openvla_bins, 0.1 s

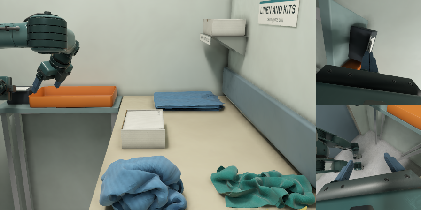R -413 -67 1133, -55 62 56, 55 -24 80, 90. L -726 -76 1540, -3 2 100, -1 -100 1, 0. Base. Camera 455, 0 -96 -28

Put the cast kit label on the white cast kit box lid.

128 128 128 128 128 128 208 128 125 118 128 128 128 0 128 128 128
